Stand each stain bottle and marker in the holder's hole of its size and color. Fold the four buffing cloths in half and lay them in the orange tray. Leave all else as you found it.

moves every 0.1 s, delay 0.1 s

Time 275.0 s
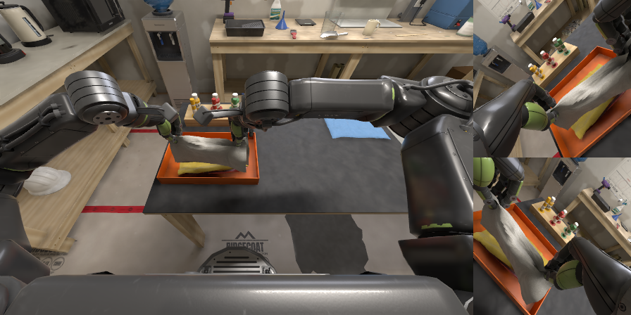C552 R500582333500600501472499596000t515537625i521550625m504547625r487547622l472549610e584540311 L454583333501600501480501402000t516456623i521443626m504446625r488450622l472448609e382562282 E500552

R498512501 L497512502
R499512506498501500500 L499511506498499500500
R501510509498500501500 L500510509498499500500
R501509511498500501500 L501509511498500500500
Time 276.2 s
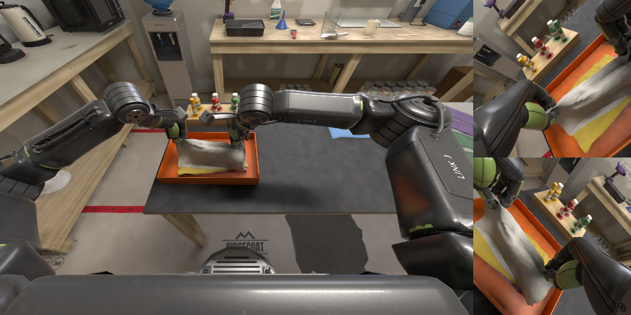C552 R498597344500600491472509596000t515537625i521550625m504547625r487547622l472549610e582549312 L452597344501600490481491402000t515456623i521443626m504446625r488450622l472448609e385568284 E500552

R501510509498500500500 L501510509498500500500
R501510509498500500500 L501511509498500500500
R501511509498500500500 L500511509498500500500
R501511508498500500500 L500510508498500501500
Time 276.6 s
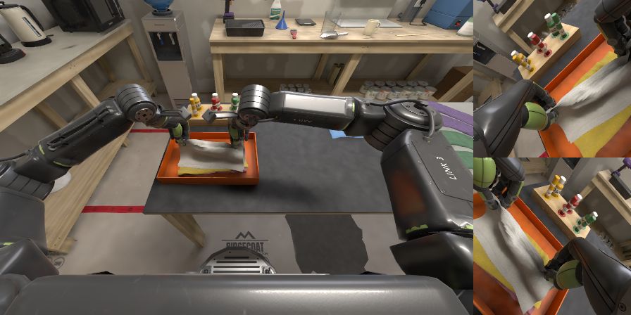C552 R498602348500599486472513595000t515537625i521550625m504547625r487547622l472549610e580552313 L452603349501599486481487403000t515456623i521443626m504446625r488450622l472448609e388571287 E500552

R501511508498500500500 L501510508498500501500
R502511507498500500500 L501511507498500500500
R501510506498500501500 L501510506498500500500
R501507504498500501500 L501507504498500500500
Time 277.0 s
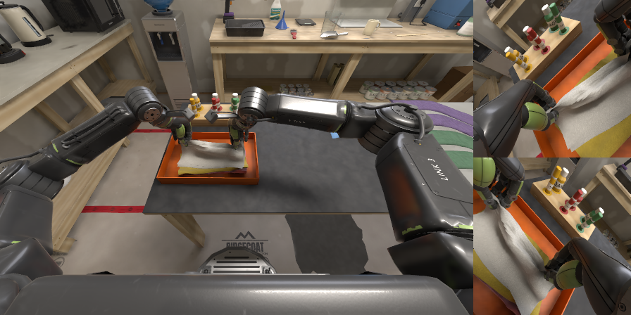C552 R498607352500599483472516595000t515537625i521550625m504547625r487547622l472549610e579554313 L452607352500599483481484403000t515456623i521443626m504446625r488450622l472448609e390572288 E500552

R501505503498500500500 L501505503498500500500
R501503501 L500503501
L500501500
hold
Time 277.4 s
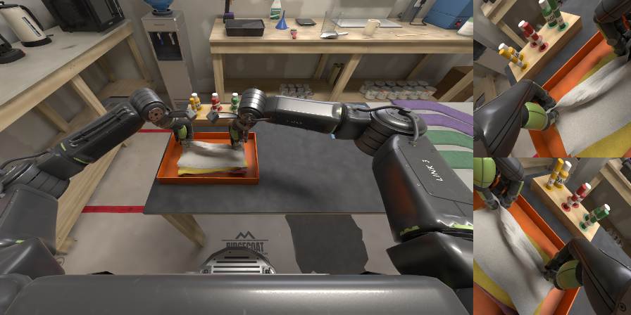C552 R498610353500598481472519594000t515537625i521550625m504547625r487547622l472549610e578556313 L452610353501598480481481404000t515456623i521443626m504446625r488450622l472448609e391573289 E500552

R501499500
hold
hold
hold
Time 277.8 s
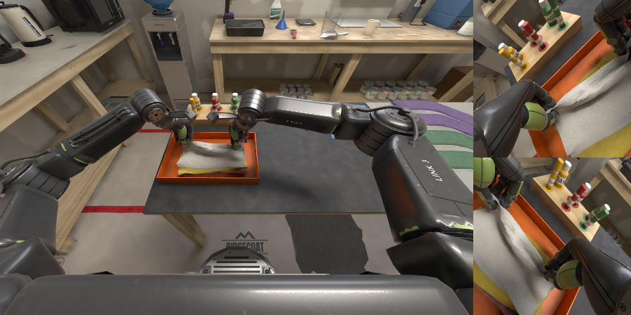C552 R498610353500598481472518594000t515537625i521550625m504547625r487547622l472549610e578556313 L452610354501598480481481404000t515456623i521443626m504446625r488450622l472448609e391573289 E500552

L501498499
R502499498
hold
R502499499
L501499499
hold
L501499500
R501500500499500500500 L501500500499500500500
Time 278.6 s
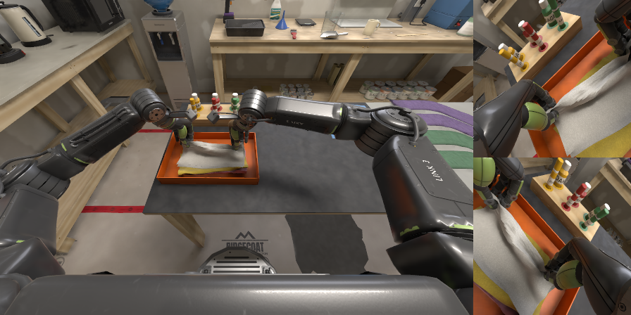C552 R499610353500598481472518594000t515537625i521550625m504547625r487547622l472549610e579556313 L453610354501598481481481404000t515456623i521443626m504446625r488450622l472448609e391573289 E500552

R501501501498500500500 L501501501
R501502502498500500500 L501502502498500500500
R501502502498500500500 L500502503
R501501502 L500501502498500500500
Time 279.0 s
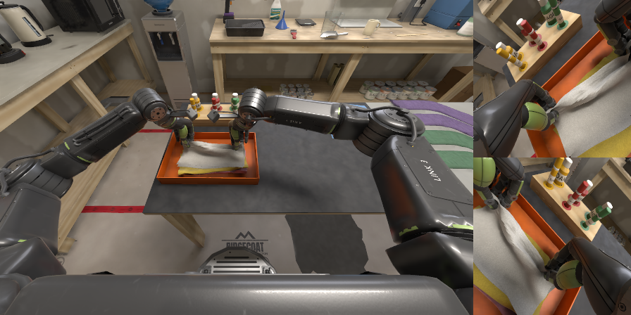C552 R499611354500598478472521594000t515537625i521550625m504547625r487547622l472549610e578556313 L453611355501598478481479404000t515456623i521443626m504446624r488450622l472448609e392573290 E500552

R501500501
hold
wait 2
R501498500t501510497i500493498m500500499r500502500l500502500 L501499500t500497499i500506498m500501500r500499500l500499500
Rt500502498i500503500m500508500r500508500l499507500 L501498501501500501500t500505500i500500499m500495500r499492500l500493501
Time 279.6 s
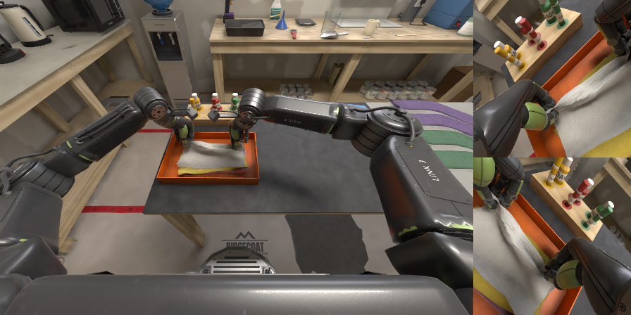C552 R499611355500597477472522594000t515537625i521550625m504547625r487547622l472549610e577556313 L453612355501597477481477405000t515456623i521443626m504446624r488450622l472448609e393573290 E500552

R501497501502500500500t500493499i500513501m500516500r499516500l499514500 L501497501502500500500t500514502i500493500m500489501r500486501l500486500
R501497501503500500500t500489500i499516500m501513500r500519501l500516500 L501496501503500500500t500516502i500490500m500488501r500489500
R501496502503500500500t500488501i500516500m500513501r500512500l501511500 L500496502504500500500r501491500l501493499
R500495502504500501500t500494500i500507499r501506500l501508500 L501495502504500500500t500506500r500494499l501494500
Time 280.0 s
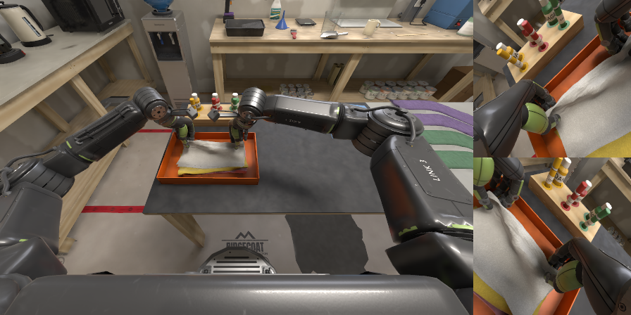C552 R499611355500598480472520594012t515533624i521560626m504560625r487561622l471561610e577556313 L453611356500598479481480404015t515467624i521438625m504437625r487438622l472437609e393573290 E500552

R500495502504500501500t500498500 L501495502503500500500
R501496502503500500500i500499500m500501500 L501496502503500500500l500497500
L501497501
R501498500501500500500 L501498500501500500500
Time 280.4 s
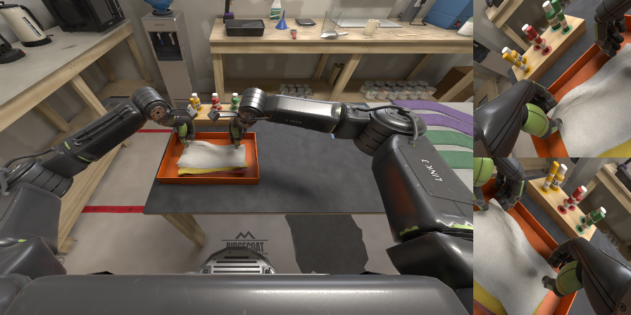C552 R499609357500599484472515595025t515527624i521567625m504567626r488567622l472569610e578555313 L452610358500599484481485403024t515473624i521434625m504434626r487433621l473431609e392573290 E500552

L501498500501500500500
hold
hold
R500498501502500500500 L501498500502500500500
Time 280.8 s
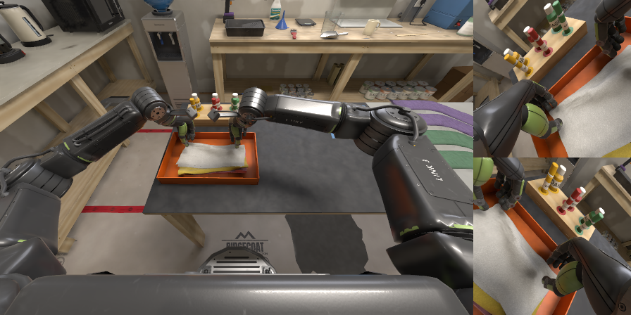C552 R499609357500599485472514595025t515527624i521567626m504567626r488567622l472569610e578555313 L453609358501599486481486403025t515473624i521434625m504434626r487432621l473431609e392573290 E500552

R501496502504500500500 L501496501503500500500
R501494503506500500500 L501494503506500500500
R501492505508500500500 L501491506508500500500e496496498
R500488506508500500500 L501488506508500500500
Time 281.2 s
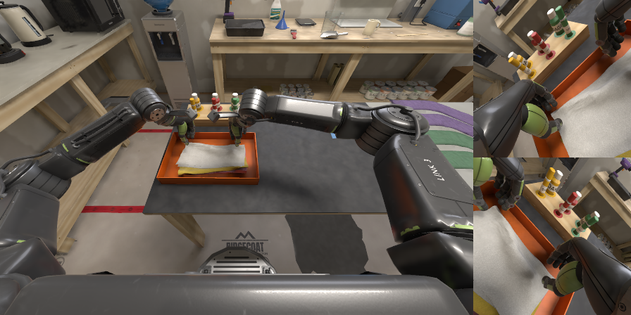C552 R499608359500600492472508596025t515527624i521567626m504567626r488567622l472569610e579555313 L453608360501600492481492402025t515473624i521434625m504433626r487432621l473431609e391573289 E500552

R501485506507500500500 L500484506507500500500
R501483504504500500500 L500482504505500500500
R501482501502500500500 L501481501
R501481499 L501481498501500500500
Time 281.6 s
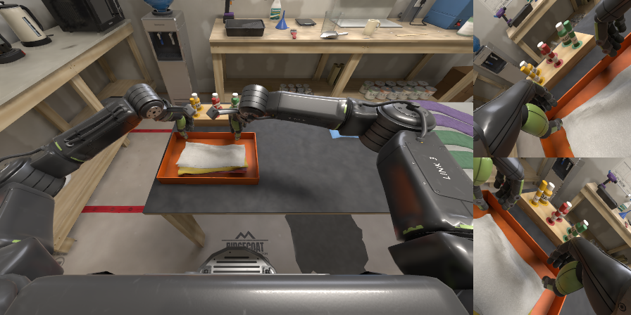C552 R499601362500600500472500596025t515527624i521567626m504567626r488567622l472569610e579552313 L452601362501600501481501402025t515473624i521434625m504433626r487432621l473431609e390571289 E500552

R501481497501500500500 L501482496
R501482495 L501481496
R501481495 L501481496
R501481496 L501481496
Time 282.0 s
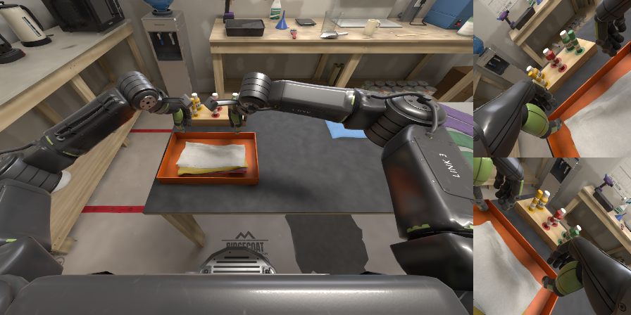C552 R499594361500600502472499596025t515527624i521567626m504567626r488567622l472569610e579548313 L452594361501600501481502402025t515473624i521434625m504433626r487432621l473431609e390568290 E500552

R501481496 L501481495
R501481495 L501481495
R501482495 L501482496
R501484496 L501484497
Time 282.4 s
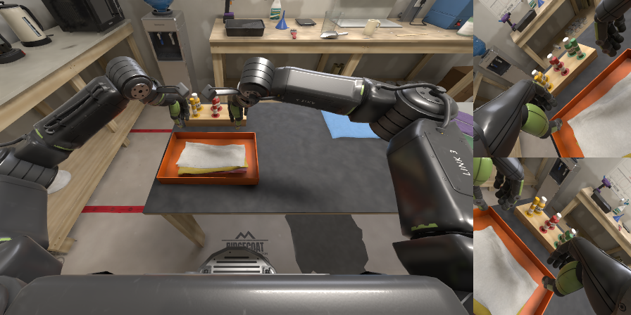C552 R499586359500600501472499596025t515527624i521567626m504567626r488567622l472569610e580544313 L452586360501600501481502402025t515473624i521434625m504433626r487432621l473431609e390565291 E500552

R500487497 L501487497
R501491498 L501490497
R501494498 L501493498
hold
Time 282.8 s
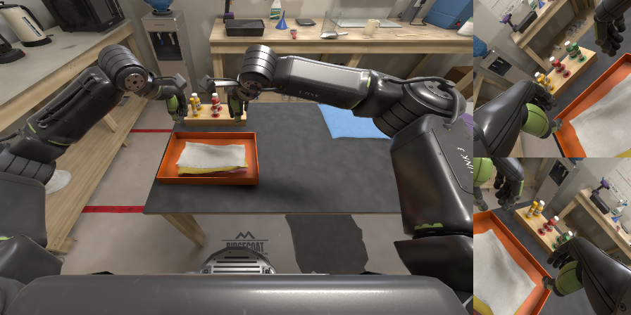C552 R499581359500600501472499596025t515527624i521567626m504567626r488567622l472569610e580541312 L453582359501600501481501402025t515473624i521434625m504433626r487432621l473431609e391563292 E500552

hold
hold
B500498500
B500492500
B500484500
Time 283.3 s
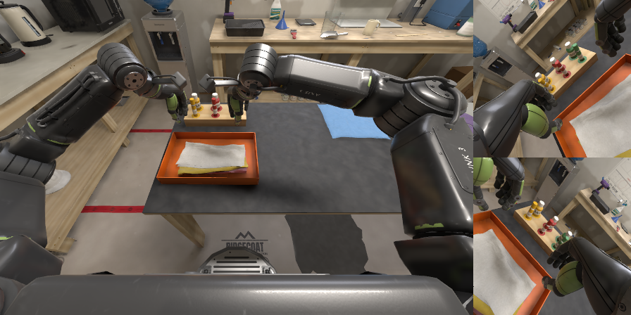C552 R499581359500600501472499596025t515527624i521567626m504567626r488567622l472569610e580541312 L453581359501600501481501402025t515473624i521434625m504433626r487432621l473431609e391563292 E500552

B501476499
R504498499 B501468499
B501460499
B501453499
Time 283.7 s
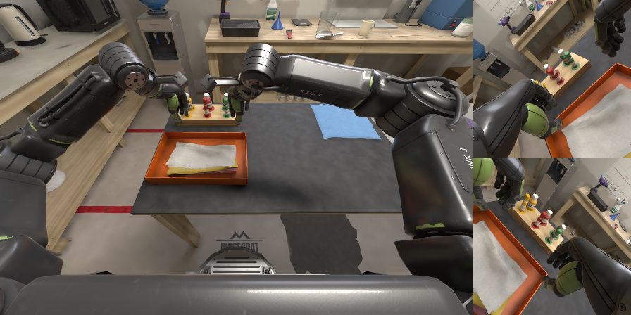C552 R500581359500600501472499596025t515527624i521567626m504567626r488567622l472569610e579541312 L453581359501600501481501402025t515473624i521434625m504433626r487432621l473431609e390563293 E500552

B501447499
R502499499 B501443499
B501439499
B501435499
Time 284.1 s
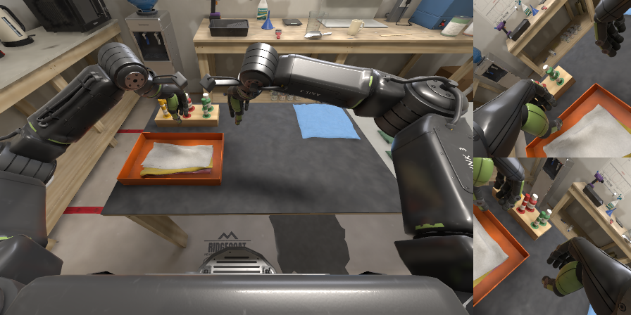C552 R499581359500600501472499596025t515527624i521567626m504567626r488567622l472569610e577541312 L453581359501600501481501402025t515473624i521434625m504433626r487432621l473431609e388563292 E500552

B501432499
B501431498
B501430498
B502431498
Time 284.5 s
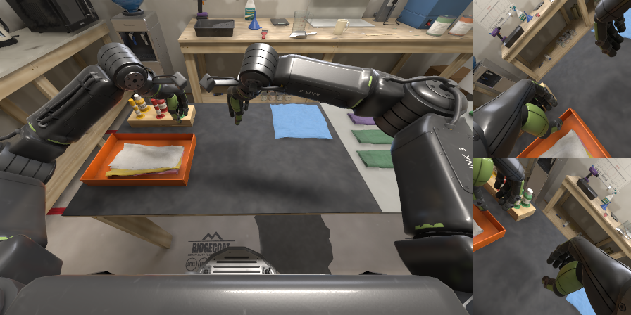C552 R499581359500600501472499596025t515527624i521567626m504567626r488567622l472569610e576541312 L453581359501600501481501402025t515473624i521434625m504433626r487432621l473431609e387563292 E500552

B502433499
L499499499 B501435499
B501438499
B501442498
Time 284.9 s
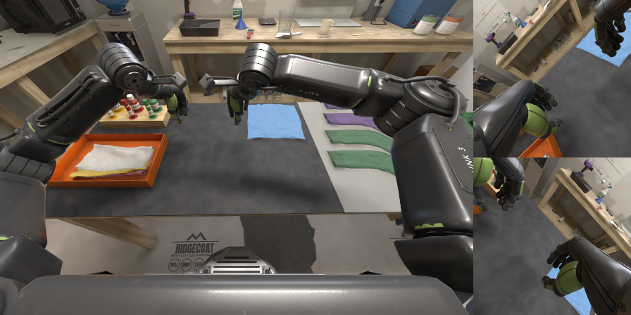C552 R499581359500600501472499596025t515527624i521567626m504567626r488567622l472569610e576541312 L452581359501600501481501402025t515473624i521434625m504433626r487432621l473431609e387563292 E500552

B501448499
B501454499
B501461499
B501468499
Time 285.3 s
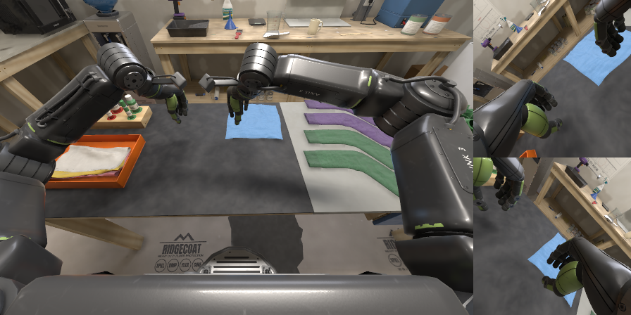C552 R499581359499600501472499596025t515527624i521567626m504567626r488567622l472569610e576541312 L452581359500600501481501402025t515473624i521434625m504433626r487432621l473431609e387563292 E500552

B501476500
B500484500
B500492500
hold
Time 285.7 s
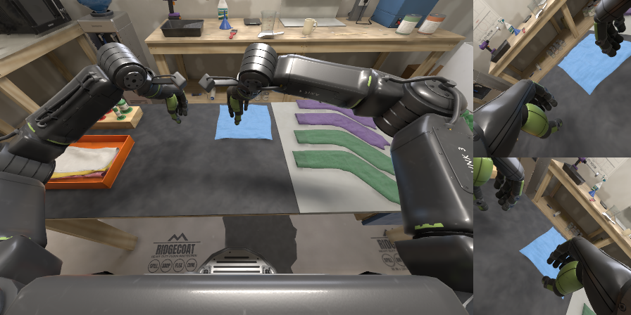C552 R498581359499600501472499596025t515527624i521567626m504567626r488567622l472569610e578541312 L452581359500600501481501402025t515473624i521434625m504433626r487432621l473431609e389563292 E500552

hold
hold
hold
hold
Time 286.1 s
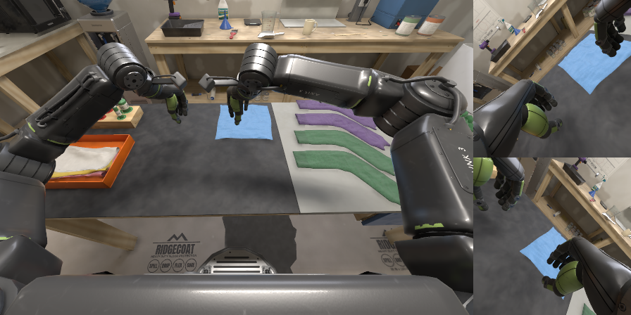C552 R499581359500600501472499596025t515527624i521567626m504567626r488567622l472569610e580541312 L453581359501600501481501402025t515473624i521434625m504433626r487432621l473431609e391563292 E500552

hold
hold
hold
R502500501t500492500i500508500m500508500r500508500l500508499 L502500501t500508500i500492500m500492500r500493500l500492500
R505502504t500480500i500520500m500520500r500516500l500519500 L505501504t500520500i500480500m500480500r500483501l500481500
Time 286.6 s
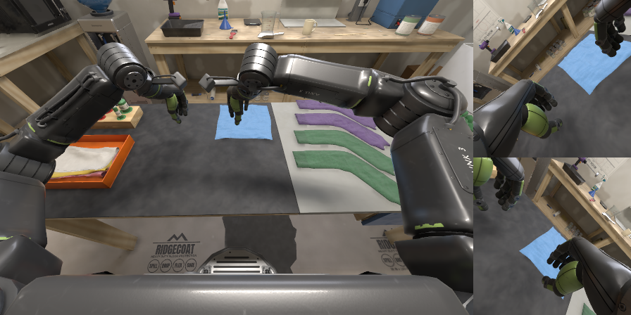C552 R499581359500600501472499596025t515527624i521567626m504567626r488567622l472569610e580541312 L453581359501600501481501402025t515473624i521434625m504433626r487432621l473431609e391563292 E500552

R509504509t500469500i500530500m500529500r500526500l498527496 L509503508t500530500i500470500m500472500r500473501l499475498
R512505512500501500500t500471500i500528499m500526501r500527500l500524494 L512505512t500532499i500472500m500474501r500473501l500477495
R515507516t500479498m500521499r500521499l501512495 L515508516m500478499r500480499l501486495
R516509519500501500500i500510498l501507496 L517509519i500491498r500488499l500491495
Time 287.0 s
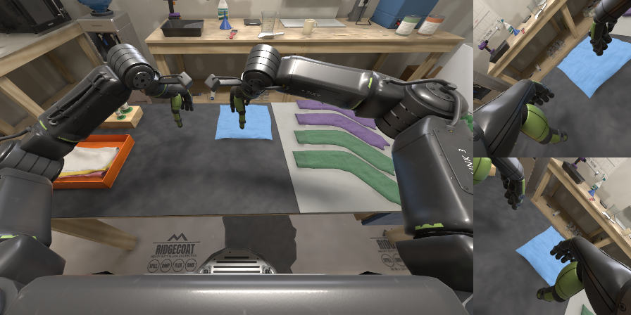C552 R502583362500600501472499596082t515498625i521596626m504594626r488593623l471594607e581542312 L456583363501600501481501402082t515502625i521404626m504406626r487406623l472405607e394563295 E500552

R518510521500502500500r500507499l500506497 L518509520i500496499r500493499l500494497
R518509521 L519509521501501500500
R518509520501501501500t500499500 L518509521
R517509520501501501500 L518509520
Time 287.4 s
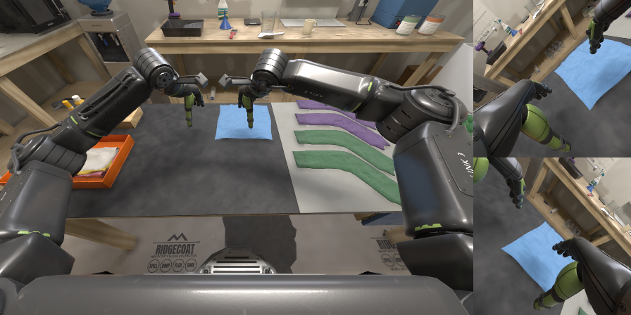C552 R509587371500600501474499597096t515488623i521606624m504606625r488606621l472602603e583545311 L463587372501600501480501402096t515512623i521394624m504394625r487393622l472396602e402565301 E500552

R518510521501502500500 L518510520
R518509521 L518510520
R518509520500501500500 L517509520
R517509520500501500500 L518509520500501500500
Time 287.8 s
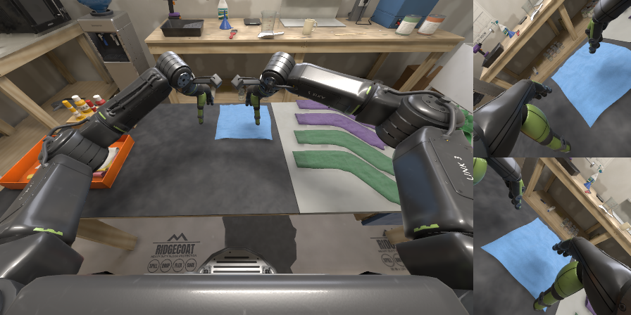C552 R516592381500600501476499597096t515488623i521606624m504606625r488607621l472604603e585548311 L470592381501600501480501402096t515512623i521395624m504394625r487393622l472395602e411566306 E500552

R517509520 L518509520
R517510521501501500500 L517509520
R516511521501502500500 L516510520
R515512520 L516512519
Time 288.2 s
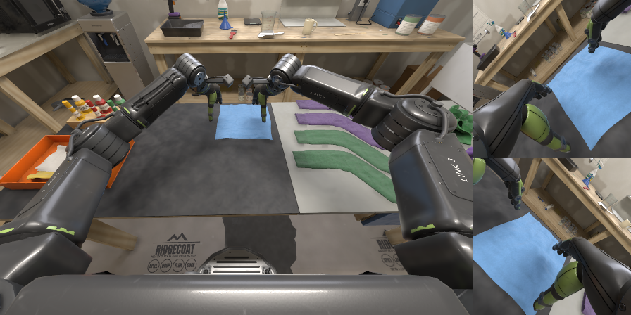C552 R524596390500600501477499597096t515488623i521606624m504606625r488607621l472604602e584550311 L478597390501600500479500402096t515512623i521395624m504394625r487393622l472395602e422566310 E500552

R513515518500501500500 L514516518
R511518516 L511519517501500500500
R507523513501501500500 L507522513
R503525510 L504524509
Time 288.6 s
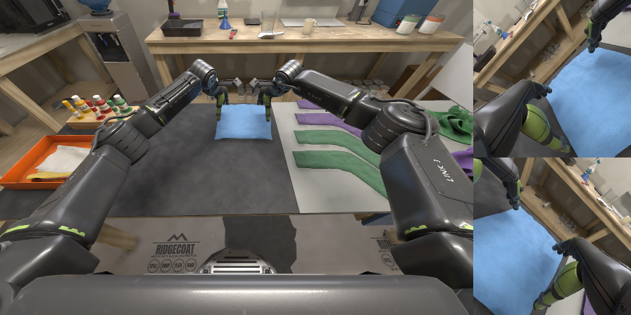C552 R530604398500600501479499598096t515488623i521606624m504606625r488607621l472604602e580554312 L484604399501600500479501402096t515512623i521395624m504394625r487393622l472395602e434566313 E500552

R501522506 L501522506
R500517503 L499518504
R500513502 L499513502
R500507501 L500508500
